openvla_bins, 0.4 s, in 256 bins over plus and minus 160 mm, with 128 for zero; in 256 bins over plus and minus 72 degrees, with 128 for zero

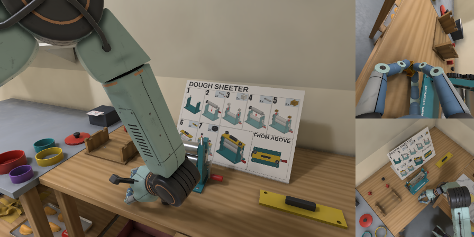R -129 199 617, -51 29 81, 49 -68 55, 13, tips 0 -20 146, 3 2 145, -16 10 146. Base. Camera 448, -2 -92 -39

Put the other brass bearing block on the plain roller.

129 118 124 128 128 128 0 128 128 128 128 128 129 128 128 128 128 128 128
